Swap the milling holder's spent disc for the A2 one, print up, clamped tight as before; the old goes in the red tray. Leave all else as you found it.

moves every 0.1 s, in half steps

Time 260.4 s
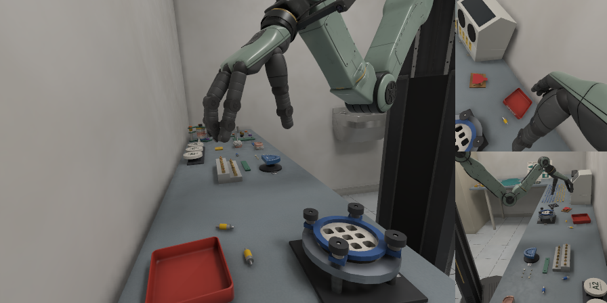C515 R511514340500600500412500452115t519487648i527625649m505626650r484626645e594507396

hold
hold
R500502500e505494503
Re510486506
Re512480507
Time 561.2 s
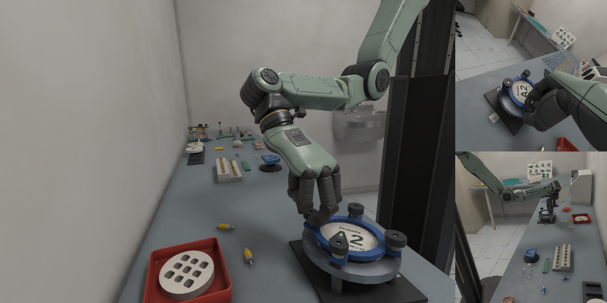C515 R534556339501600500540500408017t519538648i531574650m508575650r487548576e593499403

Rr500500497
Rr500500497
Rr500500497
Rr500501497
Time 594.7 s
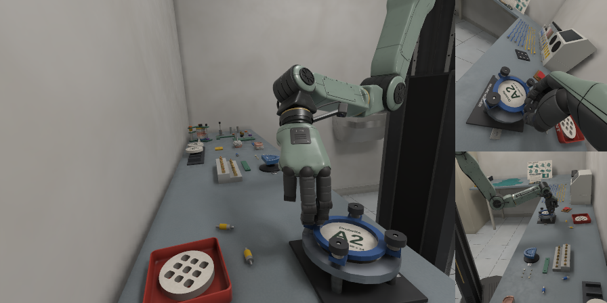C515 R534556339500600500476500403017t519538648i532574650m509574650r487550568e611509410

R502498501500522500500t504522492i497488496m499488495
R502498501501522503500
R502498501502522501500t505523492
R500500500500496500500t505525491i498487495m499487494
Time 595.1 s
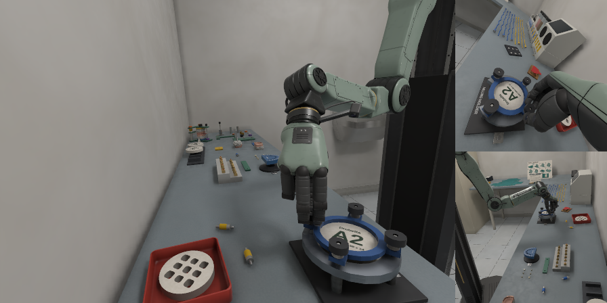C515 R534556339500600500460500409017t519538648i531574650m508574650r487552567e615510411

R500500500
hold
hold
hold
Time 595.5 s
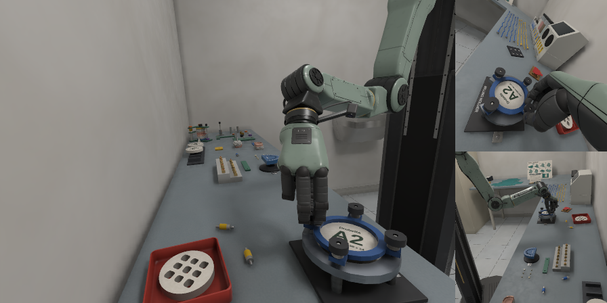C515 R534556339500600500465500406016t520538648i531574649m508574649r487552567e614510411

R502498501500518500500
R502496501500536500500
R502496501500548500500
R502496501500554500500
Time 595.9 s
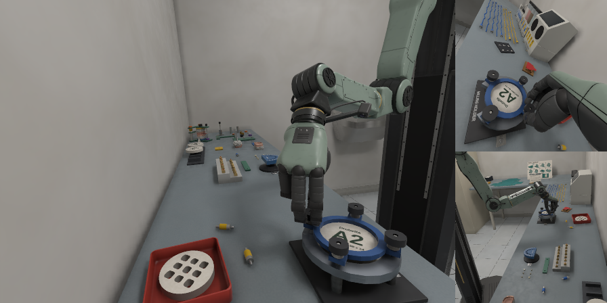C515 R534556339501600500445500417017t519538648i532574649m508574649r487552567e618511412

R503496499500552500500
R502496501499546502500t504519494i498490497m499490496
R502496501499528502500t502506498i499497499m500496499
Rt501500500i500501500m500499500
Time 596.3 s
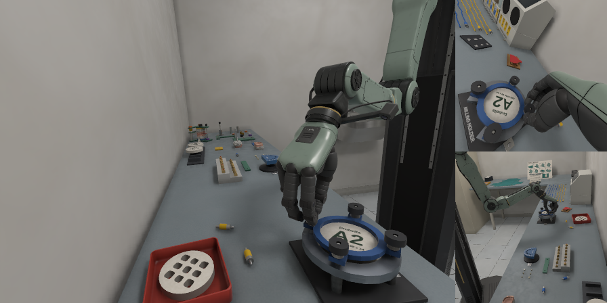C515 R534556339500600499421500438018t518538648i531575649m508575650r487552567e623512413

Rt501499500m500500499
Ri500501500m500500499
Rt501499500i500501500m500500499
R500500500t501497500i500503500m500502500
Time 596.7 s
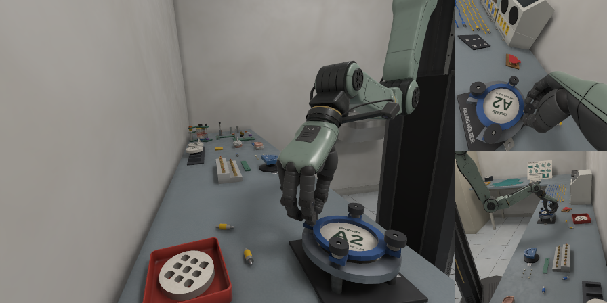C515 R534555339500600499421500439022t519536648i532577650m508577650r487552567e623512413

Rt500494500i500506500m500505500r500499503
Ri499505500m500506499r500499506
Rm500503500r500499507
Rr500499507
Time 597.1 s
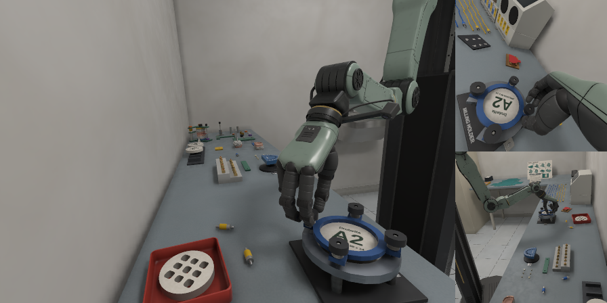C515 R534555339500600499421500439032t519531648i531582650m508582650r487551574e623512412

Rr500499506
Rt500500501r500498505
hold
hold
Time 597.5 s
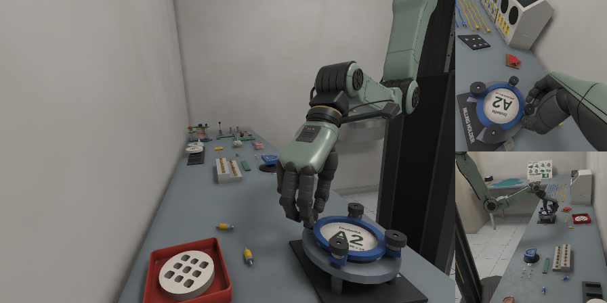C515 R534555339500600499421500439032t519530649i531582650m508582650r487548579e623512412

R500484500
R500468496500496500500
R503466474500476500500
R502474451503454499500
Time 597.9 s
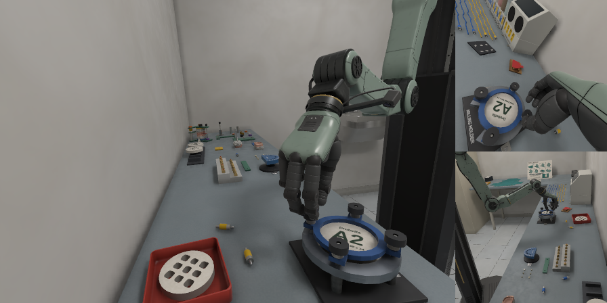C515 R535549335500600500430500429032t519531649i531582650m508582650r487548580e621512411

R503486437503438499500
R503496433500428500500
R502506435498430499500
R504516440498438499500
